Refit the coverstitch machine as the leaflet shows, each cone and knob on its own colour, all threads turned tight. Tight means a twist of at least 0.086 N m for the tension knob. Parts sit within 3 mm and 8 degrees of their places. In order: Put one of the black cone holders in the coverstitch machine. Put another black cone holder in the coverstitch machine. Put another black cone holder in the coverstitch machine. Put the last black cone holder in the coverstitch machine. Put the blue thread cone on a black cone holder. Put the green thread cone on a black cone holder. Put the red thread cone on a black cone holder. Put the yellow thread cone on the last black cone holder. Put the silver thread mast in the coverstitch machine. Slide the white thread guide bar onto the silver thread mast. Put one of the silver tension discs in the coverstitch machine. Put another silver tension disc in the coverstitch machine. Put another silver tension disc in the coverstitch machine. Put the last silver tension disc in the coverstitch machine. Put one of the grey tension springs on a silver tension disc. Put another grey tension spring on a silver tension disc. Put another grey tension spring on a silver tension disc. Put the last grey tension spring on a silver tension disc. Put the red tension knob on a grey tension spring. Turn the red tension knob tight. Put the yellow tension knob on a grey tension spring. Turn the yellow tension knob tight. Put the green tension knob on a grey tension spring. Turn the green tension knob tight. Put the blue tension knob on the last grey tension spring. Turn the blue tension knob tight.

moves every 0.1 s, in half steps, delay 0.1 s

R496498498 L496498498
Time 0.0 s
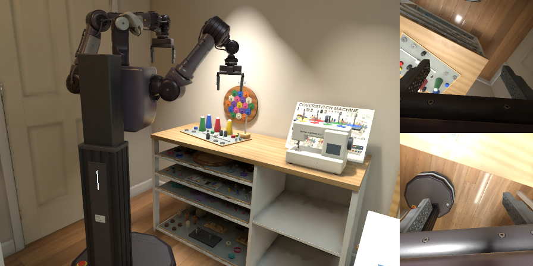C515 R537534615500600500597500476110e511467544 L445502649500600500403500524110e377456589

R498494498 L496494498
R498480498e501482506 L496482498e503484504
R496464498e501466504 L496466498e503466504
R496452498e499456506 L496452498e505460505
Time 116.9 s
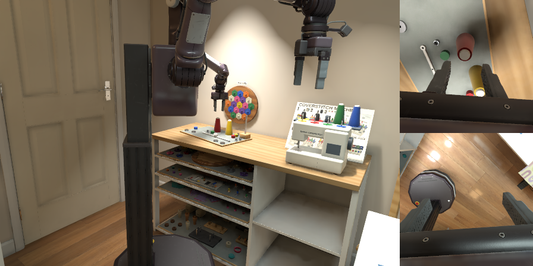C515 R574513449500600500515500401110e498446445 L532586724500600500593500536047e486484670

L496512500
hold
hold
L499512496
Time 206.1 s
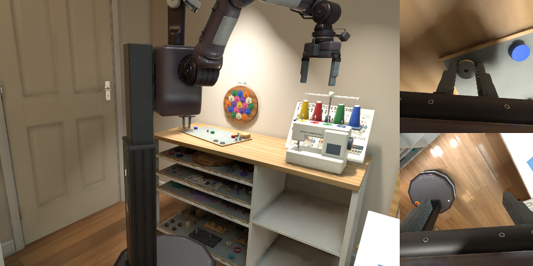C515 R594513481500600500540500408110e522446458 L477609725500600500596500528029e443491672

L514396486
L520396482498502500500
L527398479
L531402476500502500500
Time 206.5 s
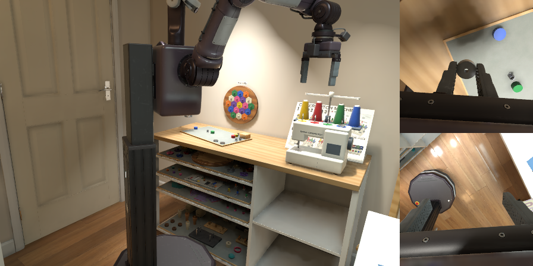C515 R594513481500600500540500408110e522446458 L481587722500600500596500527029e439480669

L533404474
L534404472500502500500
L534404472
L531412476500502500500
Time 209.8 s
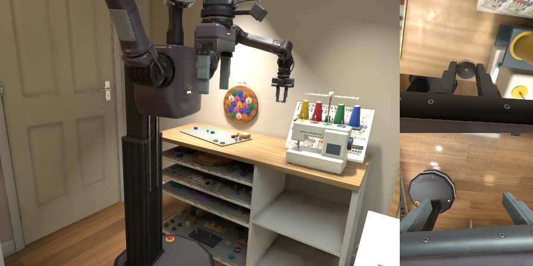C515 R497513398500600500453500412110e433446440 L615549620500600500580500440029e541463628

B500500438
B500500444
B500500450
B500500457
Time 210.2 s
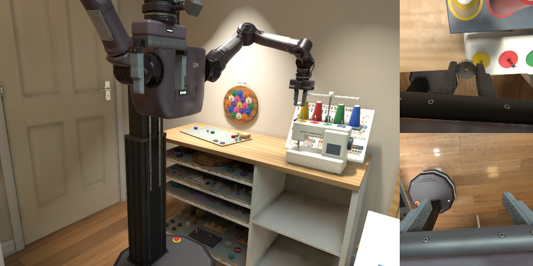C515 R468513393500600500437500422110e416446446 L628549588500600500566500425029e555463612

B500500465
B500500473
B500500481
B500500489
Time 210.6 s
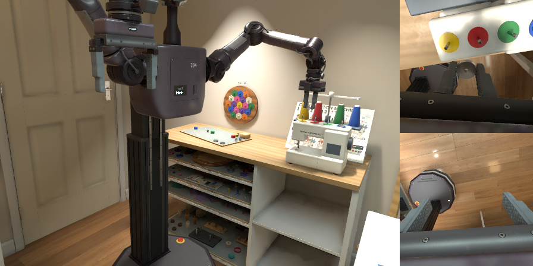C515 R458513393500600500432500427110e408446450 L631549576500600500561500421029e561463603

hold
hold
L512504500
L531508496
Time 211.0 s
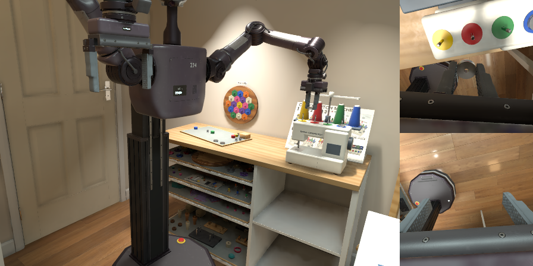C515 R457513393500600500431500427110e407446451 L633550575500600500561500420029e563463602

L552514490
L566516486500502498500
L564516486
L554514489500502498500
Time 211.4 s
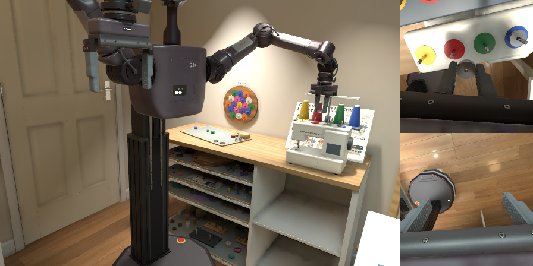C515 R457513393500600500431500427110e407446451 L646553572500600500560501420029e571467589

L537508493
L521502495
L508500499
hold
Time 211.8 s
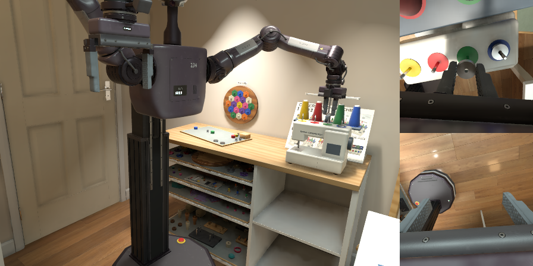C515 R457513393500600500431500427110e407446451 L652555571500600500559500419029e575470583

hold
hold
L498498498
L498500498
L498504500
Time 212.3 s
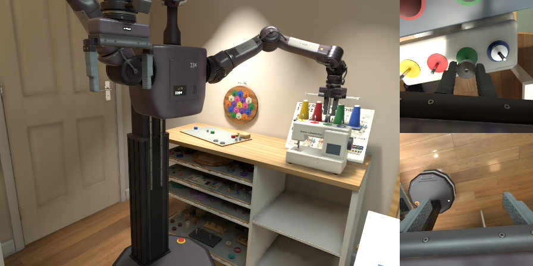C515 R457513393500600500431500427110e407446451 L652555571500600500559500420029e575470582

L496506500
L496508501
L498510502
hold
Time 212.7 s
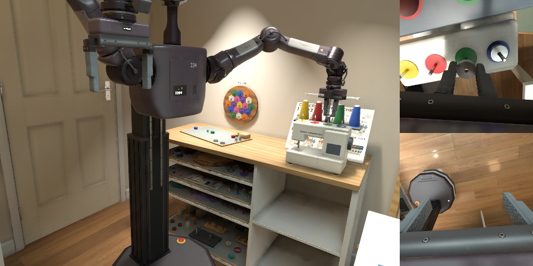C515 R457513393500600500431500427110e407446451 L652557571500600500559500419029e575471583

hold
L496498500
hold
hold
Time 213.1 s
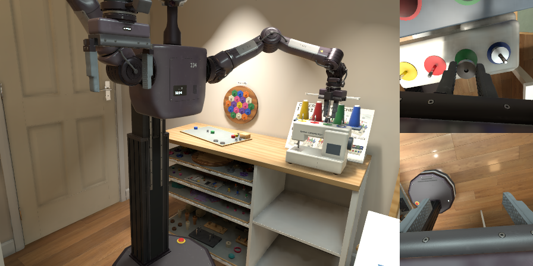C515 R457513393500600500431500427110e407446451 L652558571500600500559500419029e576471583

L498506502
L498516502
L496522501
L496522501
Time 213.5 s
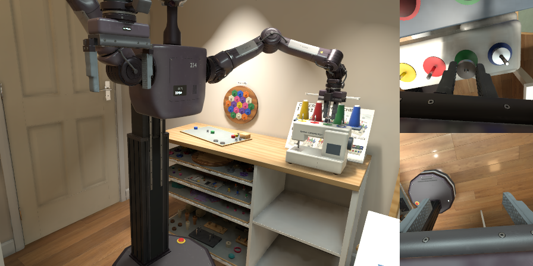C515 R457513393500600500431500427110e407446451 L652561571500600500559500420029e576472584

L498520500
L498516500
L498512500
L496508501
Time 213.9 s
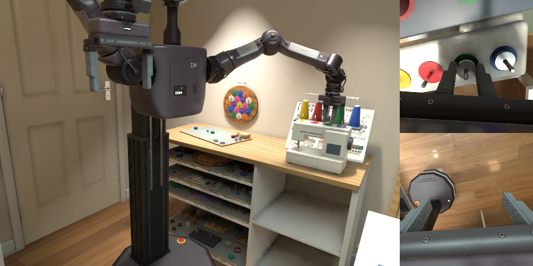C515 R457513393500600500431500427110e407446451 L652565571500600500559500420029e577474584

hold
hold
L498498500500500500512
hold
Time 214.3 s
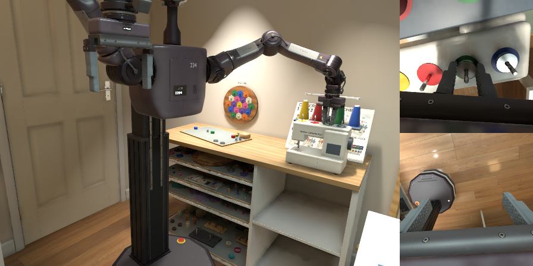C515 R457513393500600500431500427110e407446451 L652566571500600500559500420029e577475584

hold
hold
hold
hold
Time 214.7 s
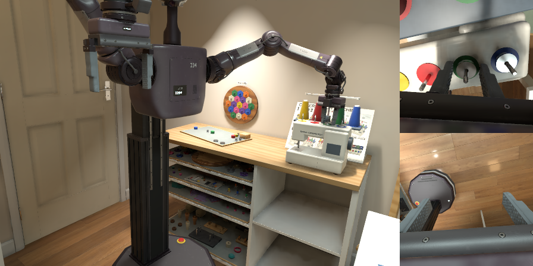C515 R457513393500600500431500427110e407446451 L652566571500600500559500420041e577475584

L496494501
L496478501
L496458501
L498430500
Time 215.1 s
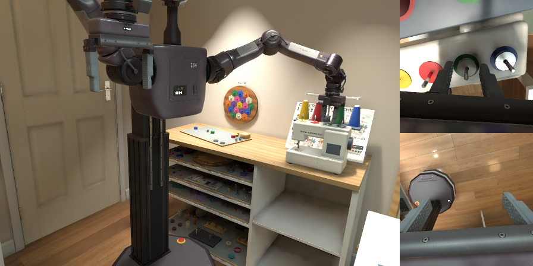C515 R457513393500600500431500427110e407446451 L652560571500600500559500420041e576472584

L496412501
L489414507
L478432517
L461462535
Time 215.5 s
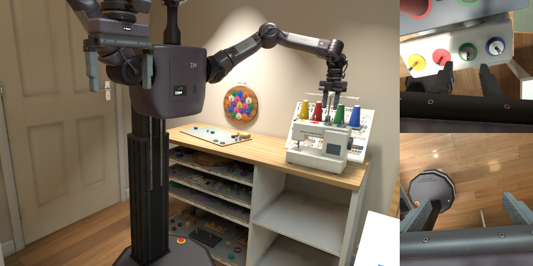C515 R457513393500600500431500427110e407446451 L649543573501600500559500419041e572464582

L447490554
L435510566
L427520571
L425524571
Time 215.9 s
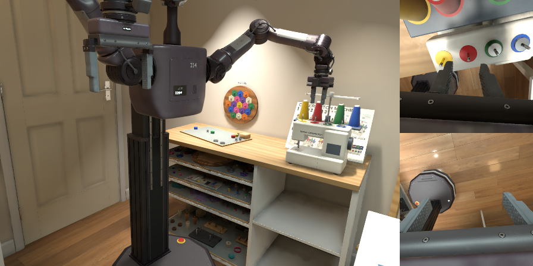C515 R457513393500600500431500427110e407446451 L637545586501600500559500420041e562461601

L425526569
L427528567
L427528567
L427528569
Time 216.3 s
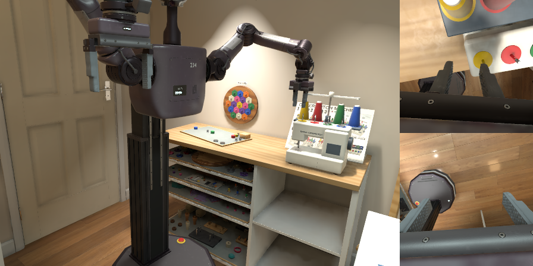C515 R457513393500600500431500428110e408446451 L621552601500600500559500419041e549463618

L427530569
L427534569
L427536569
L429538568
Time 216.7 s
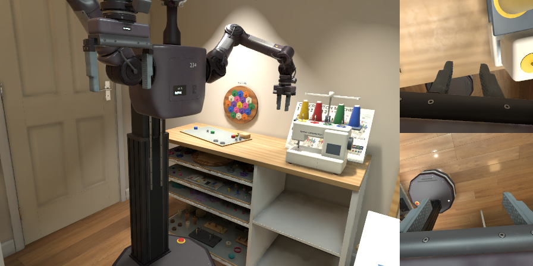C515 R457513393500600500431500427110e408446451 L603561619500600500559500419041e534463626

L429540566
L431542566
L431544566
L428544561
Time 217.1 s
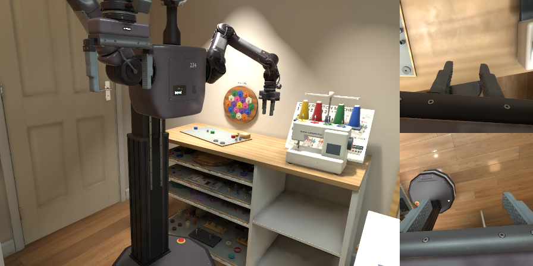C515 R457513393500600500431500427110e408446451 L590570632500600500559500420041e523463629

L425546555
L420546546500500500500
L416546540
L415548538
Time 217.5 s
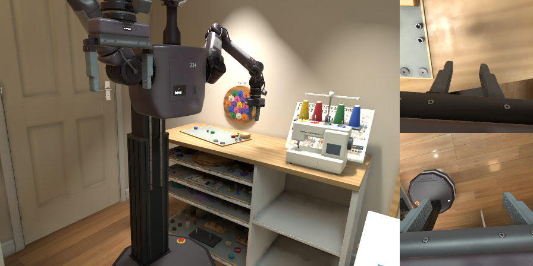C515 R457513393500600500431500427110e408446450 L572581642500600500559500420041e514463631

L415550538e491484489
L415550536e512478483
L415550534e522486489
L417552534e533494492
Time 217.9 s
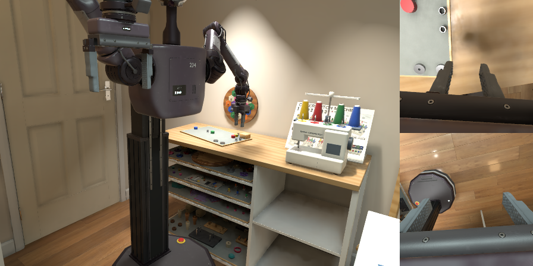C515 R457513393500600500431500428110e408446450 L554592650500600500559500420041e514460629

L415552536e545504498
L417552536e552516504
L419550536e551530510
L428546531500502500500e528536518
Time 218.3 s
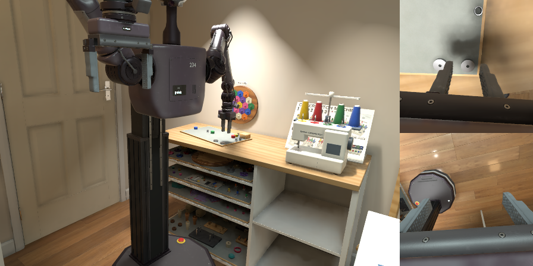C515 R457513393500600500431500427110e408446450 L535604658500600500559500420041e525464630

L440536525
L458526517
L472516511
L487508504
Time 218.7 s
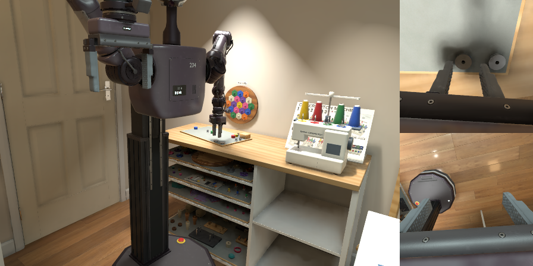C515 R457513393500600500431500427110e408446450 L525611662500600500559500419041e525470633

hold
hold
hold
hold
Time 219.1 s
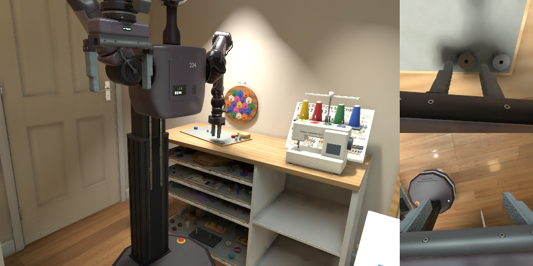C515 R457513393500600500431500427110e408446450 L525611662500600500559500419041e525470634

hold
L500500500
hold
L500502500
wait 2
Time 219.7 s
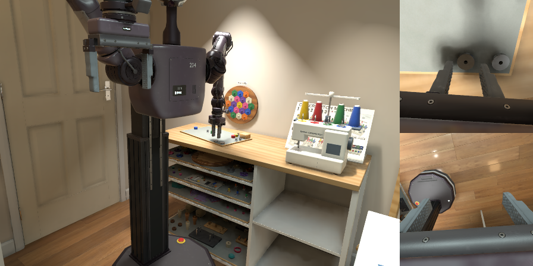C515 R457513393500600500431500427110e408446450 L525611662500600500559500419041e525471634

hold
L500510502
L500520502
L500524502
L498522502
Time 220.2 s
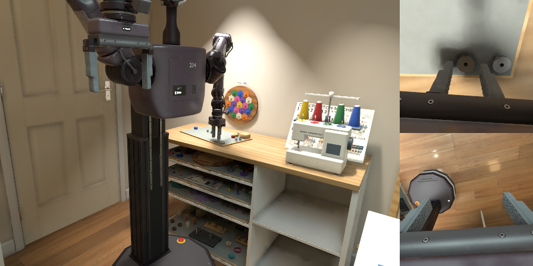C515 R457513393500600500431500427110e408446450 L525615662500600500559500419041e526474635

L498516502e489514509
L498510500e477508509
L498504500
hold
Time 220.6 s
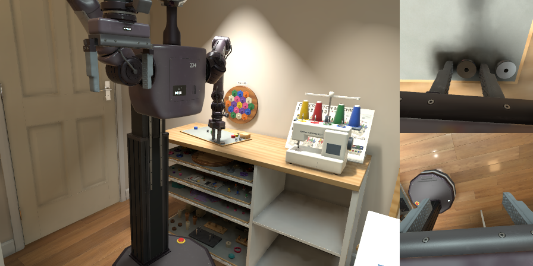C515 R457513393500600500431500427110e408446450 L526618662500600500559500419041e523476637

hold
L500500500
L500500500500500500496
L498500500
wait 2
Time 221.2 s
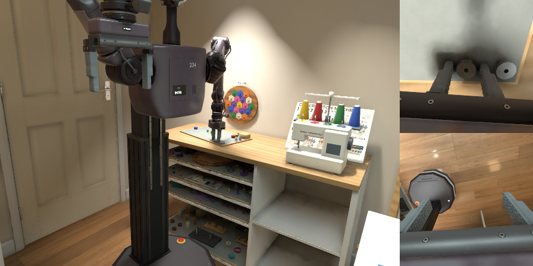C515 R457513393500600500431500427110e408446450 L525618662500600500559500419041e523476637

hold
L500500500500500500496
hold
L498500502500500500496
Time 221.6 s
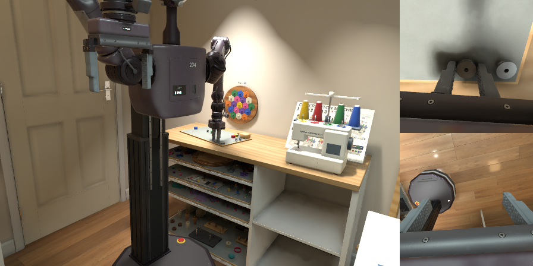C515 R457513393500600500431500427110e408446450 L525618662500600500559500419033e523476637

L498498502
L498498500500500500496
hold
hold
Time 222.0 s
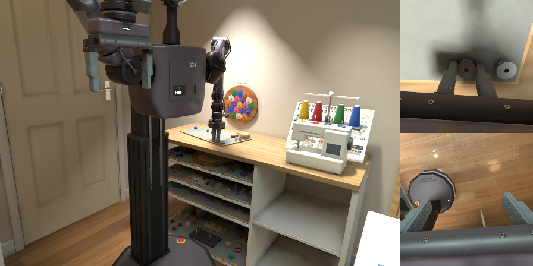C515 R457513393500600500431500427110e408446450 L525618662500600500559500419027e523476637

L500496500
L500480500500500500496
L502458500
L511432495
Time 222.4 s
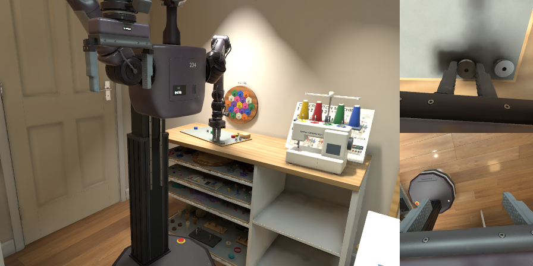C515 R457513393500600500431500427110e408446450 L526611662499600500559501419027e523472635

L526414489e520428452
L547414482e550432438
L566426472e550444438
L581444466e531456449
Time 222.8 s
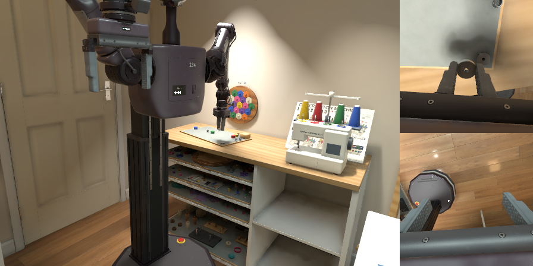C515 R457513393500600500431500427110e408446450 L538593657499600501559501419027e531457623

L587456465e515468462
L589462463
L591464463
L591464465
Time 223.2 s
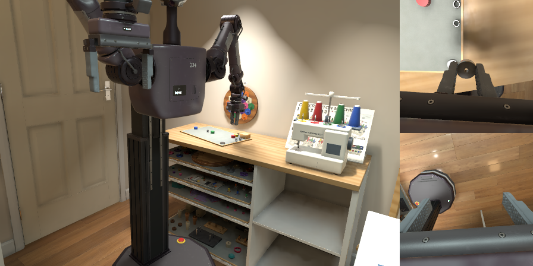C515 R457513393500600500431500427110e408446450 L556586650499600500559501419027e534451615

L591464463
L590462461
L586462456
L579462447
